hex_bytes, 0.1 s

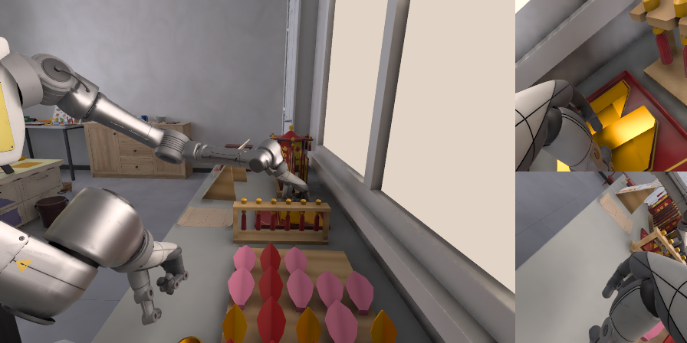R -161 358 392, 18 98 -4, 9 2 100, 26, tips 15 21 123, 17 81 124, 7 47 80, -11 44 72. L 139 385 872, -3 100 0, -100 -3 2, 12, tips 16 -31 122, 18 -70 123, 7 -47 72, -11 -44 64. Base. Camera 412, 1 27 96, 100 -2 0

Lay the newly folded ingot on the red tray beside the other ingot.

800800800800800800BE88008008008008008008008008008008008007FA7F983E800800800EAD800800800800800800800800800800800800800800800
